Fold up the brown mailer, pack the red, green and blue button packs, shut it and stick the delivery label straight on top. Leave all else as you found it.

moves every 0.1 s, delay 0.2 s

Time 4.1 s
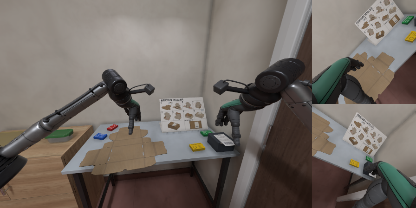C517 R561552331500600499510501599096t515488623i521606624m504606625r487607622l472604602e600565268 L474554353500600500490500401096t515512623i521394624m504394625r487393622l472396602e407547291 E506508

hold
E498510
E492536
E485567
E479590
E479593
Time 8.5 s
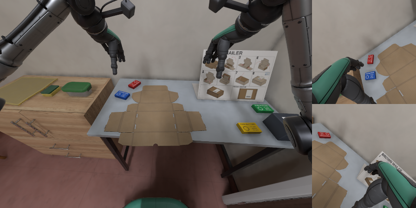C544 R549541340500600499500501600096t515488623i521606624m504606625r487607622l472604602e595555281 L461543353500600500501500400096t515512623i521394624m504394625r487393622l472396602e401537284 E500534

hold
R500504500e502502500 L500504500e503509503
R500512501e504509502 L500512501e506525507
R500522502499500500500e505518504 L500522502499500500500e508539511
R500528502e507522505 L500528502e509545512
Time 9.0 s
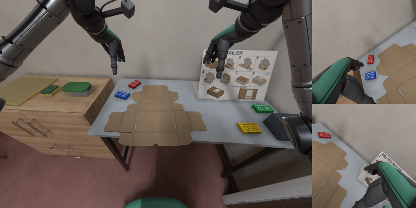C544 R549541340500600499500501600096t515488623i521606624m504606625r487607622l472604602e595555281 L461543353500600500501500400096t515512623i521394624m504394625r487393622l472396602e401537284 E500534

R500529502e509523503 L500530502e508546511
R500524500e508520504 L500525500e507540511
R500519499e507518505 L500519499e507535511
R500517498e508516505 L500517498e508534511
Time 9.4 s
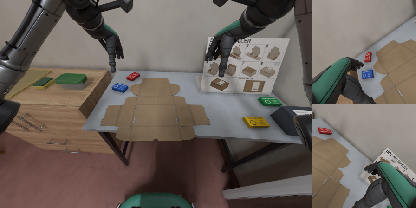C547 R549542336500600498500502600096t515488623i521606624m504606625r487607622l472604602e599553277 L461544348500600499501499400096t515512623i521394624m504394625r487393622l472396602e404545283 E500534

R500514498e506514507 L500514498e509532513
R500506498501500500500e503510508 L500506498500500500500e510525513
R500499498e501503505 L500498498501500500500e508512508
R500496498
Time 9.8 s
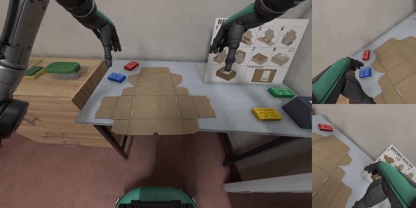C550 R549538330500600498500502600096t515488623i521606624m504606625r487607622l472604602e602548274 L461540343500600499501499400096t515512623i521394624m504394625r487393622l472396602e408547282 E500534

hold
hold
hold
Rm500498500
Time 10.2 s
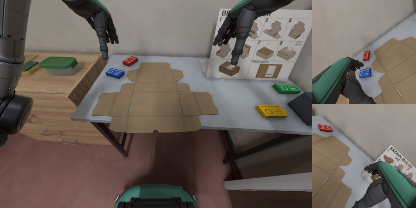C550 R549534328500600500500500600096t515488623i521606624m504606625r487607622l472604602e602545274 L461536341500600500501500400096t515512623i521394624m504394625r487393622l472396602e410547283 E500534

Ri498500500m500481499r500489501l500498501
Ri496500500m500456485r500458494l502476507
Ri495500500m502444462r502436467l506446496
Rm502458456r503448447l507438468
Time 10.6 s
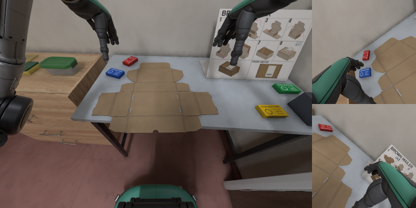C551 R549535328500600499500501600096t515488623i521606624m504601625r487605622l472604603e602545274 L461537341500600500501500400096t515512623i521394624m504394625r487393622l472396602e410547283 E500534

Ri498500500m502481468r502475456l504461454
Rl502488462
Rm500499493
Rm500500495r500501495l501501494
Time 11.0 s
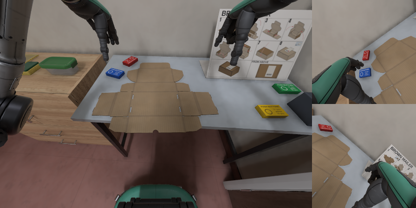C551 R549535328500600499500501600072t515488623i516604624m506544582r490539575l478538577e602545274 L461537341500600500501500400096t515512623i521394624m504394625r487393622l472396602e410547283 E500534

Rr500500498l500500498 Lt500501499i500498499
Rr500500498 Lt500508497i500491496m500495498r500498499
Rr500500498 Lt499515492i500484491m500490494r500492495l499495497
Rr500500498 Lt501520487i500478485m500481487r500485490l499489492
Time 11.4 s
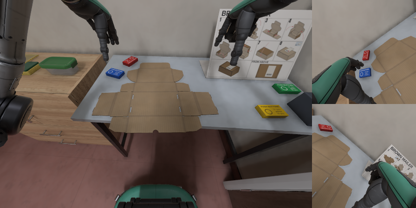C551 R549535328500600499500501600072t515488623i516605624m506544575r490540568l479539560e602545274 L461537341500600500501500400096t515512623i521394624m504394625r487393622l472396602e410547283 E500534

Rr500501499 Lt502517486m500481486r500483488l498482484
Rr500501499 Lt499510490i500489489l499486487
Lt499506494i500495494m500493494r500492494
Lr500494495l499496495
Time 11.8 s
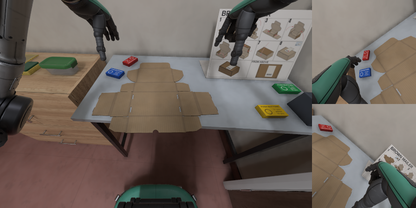C551 R549535328500600499500501600072t515488623i516605624m506544574r490539567l478539560e602545274 L461537341500600500501500400096t516531612i521375613m504376614r487380613l471385594e410547283 E500534

Li500501501m500501501r500498498l500499499
R495497511499501500500t500506501i499495501e497490505 L503503496502504502500t500494505i500507506m500507506r500508506l502506507e494499497
R487492530499502500500t500511501i499489501e492476512 L508509491504511504500t500488510i500512510m500512510r500512510l502511511e484496491
R482489543499502500500t500511501i500488501e488466516 L510513487506516506500i500513510m500513510r500511509l502511510e477494487
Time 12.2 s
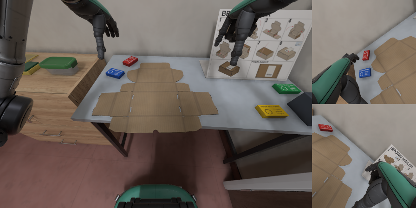C551 R549535328500600499500501600072t515488623i516605624m506544574r490540566l478539560e602545274 L461537341500600500501500400096t515536606i521371607m504370609r487371606l470377586e410547283 E500534

R481488546499503501500t500511500i500487496e484463515 L511514485506518507500t500491507i500513509m500513509r500512508l501511509e481499488
R483492545499503501500t500511494i500487488e480471515 L512514485506518506500t500494504i500513508m500513508r500511507l500506504e487505489
R484498543500503501500t500512487i501487483e475482516 L513513485506517506500t500495502i500506503m500506503r500506503l500505503
R485512539500503500500t500511483i500495490 L512514485506517506500t500496502i500506503m500505503r500505502l500504503
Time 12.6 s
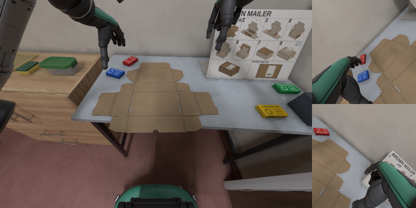C551 R543531343500600496503504600053t515500624i515591625m506544574r490540566l478539560e597533280 L464542336492599508480507402096t515525616i521384619m504384620r487384616l472389598e402546279 E500534

R487525533500503500500t500504490i501497493 L511514485506517506500t500495503m500502501r500502501
R489536529499503500500t500502497i500501500 L511514486506517506500t500497502i500502501m500501500
R490542527499503500500t500504500i501496499m500500499r500500499l501500499 L512513485507517506500t500491502i500506502m500505501
R490544526500503500500t500502498i500499499m501500500r501500500l501500500 L511513485507517506500t500498501i500499500m500501500
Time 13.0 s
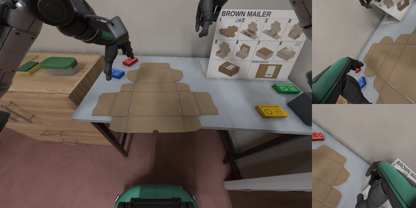C551 R537535360500600495507505600033t516514609i516579610m506544574r490540566l478539560e587529286 L469548331487597520456512411096t515519620i521394624m504392625r487392621l472396602e398550274 E500534

R490544526500503501500t500504499i500496499m500500499r500500499l500500499 L511514485506517507500t500498501e494511490
R489544526499503501500t501508498i501493498m500500497r500500497l500500498 L511514486506517507500t500500501m500498500e496511491
R489545526499503500500t500499499i500501500m500500501r500500501l500500501 L511514486506518506500
R490545525500503500500l500500501 L510514486506518506500
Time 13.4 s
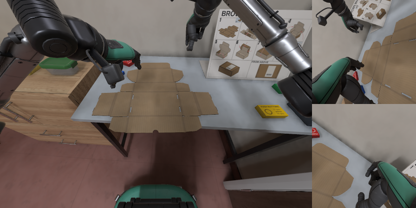C550 R533553371499600493512507599029t516517608i516577608m506544574r490540566l479539559e581535289 L474553325484593533434515426096t515514622i521396625m504394625r488392621l472395602e395553270 E500534

R490545523500502500500i499505500m500500502r500500502 L510514485506517506500
R491547520500501500500 L511514486506517506500
R492548517 L511514488507517507500
R494537512 L511514491507517507500
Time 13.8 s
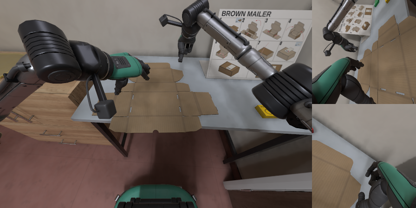C551 R528571381499600491515509598029t516516607i516577608m506544574r490540566l479539560e571540291 L478559320485588545416513447096t515513623i521395625m504393625r488392621l472395602e392556266 E500534

R497518505 L510514494506517506500
L510514494506517506500
L510514494506517506500
L509515494506517506500
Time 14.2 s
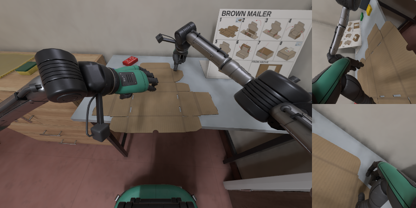C551 R526585386499600491516509598030t516516607i516578607m506544574r490540566l478539560e564544292 L483565316490582557405508471096t515513623i521395625m504393625r488392621l472395602e390558262 E500534

L506516494506516506500
R500500500 L504517494504512504500
L502517495502505502500
L501519497
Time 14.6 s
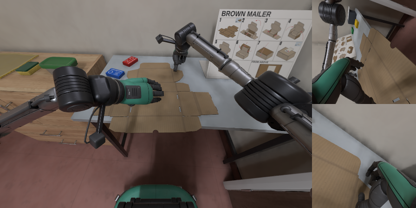C551 R526586386499600491516509598030t516516607i516578607m506544574r490540566l478539560e564544292 L487571314497575566400500496096t515513623i521395625m504393625r488392621l472395602e388558259 E500534

L501519500500500500500
L500514502
L500506501
L500501500
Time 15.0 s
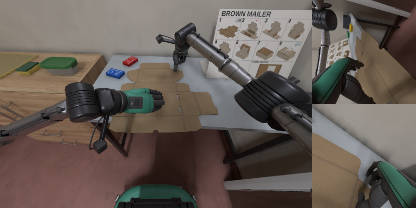C550 R526586386499600491516509598030t516516607i516578607m506544574r490540566l478539560e564545292 L488579314499574567400498500096t515513623i521395625m504393625r488392621l472395602e388561257 E500534

hold
hold
L500501500
L500504500
L500506500
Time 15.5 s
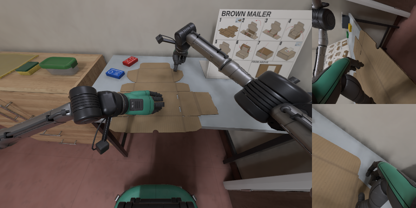C551 R526586386499600491516509598030t516516607i516578607m506544574r490540566l478539560e564545292 L488581314499574567400499500096t515513623i521395625m504393625r488392621l472395602e388561256 E500534

L500507500
L499507499
L499507499
L500506500
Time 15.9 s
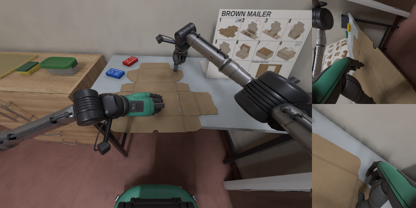C551 R526586386499600491516509598030t516516607i516578607m506544574r490540566l478539560e564545292 L488584314499574567400499500096t515513623i521395625m504393625r488392621l472395602e387562255 E500534

L500507500
L500508500
L500509501i503498500
L500509501
